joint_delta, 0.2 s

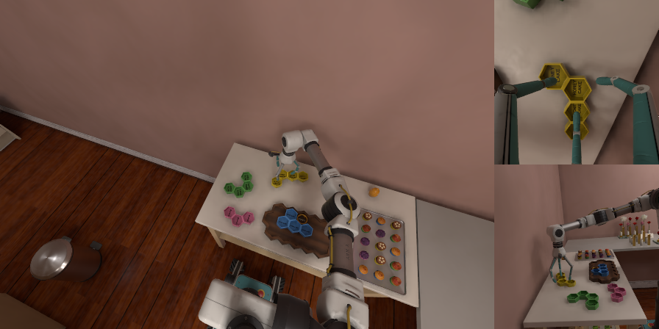R joints 77 3 -79 39 -107 85 -130, 675 40 42, 0 -1 -100, 97 -26 0, 88, tips 0 -50 199, 43 25 199, -43 25 199. Torso joints 378. Base. Camera 63 20 1088, 48 18 -86, 35 -94 0

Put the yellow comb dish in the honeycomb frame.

R496495499489499494497491t500505500i496497500m504497500 B500500500
